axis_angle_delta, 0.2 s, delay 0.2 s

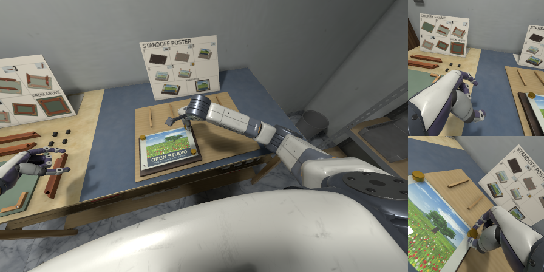R 534 -43 68, 0 0 -100, 96 28 0, 11, tips 16 27 125, 16 62 126, 6 45 69, -10 42 62, -21 41 56. L 428 401 150, 28 -58 -77, -90 -44 0, 38, tips 11 -9 124, 21 -88 125, 5 -36 72, -9 -34 63, -20 -35 59. Base. Head -15 56. Camera 119 -19 584, 54 -14 -83, -26 -97 0

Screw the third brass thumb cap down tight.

right position: 0.0 0.1 0.1; gripper: 1.8; thumb: -0.7 -0.4 0.0; index: 0.5 0.4 0.0; middle: 0.0 0.0 -0.1; ring: 0.0 0.0 0.0; little: 0.0 0.0 0.0
left position: 0.0 0.0 0.0; gripper: 3.7; thumb: 0.0 0.0 0.0; index: 0.0 0.1 0.0; middle: 0.0 0.0 0.0; ring: 0.0 0.1 0.1; little: 0.1 0.0 0.0
base: 0.0 0.0 0.0
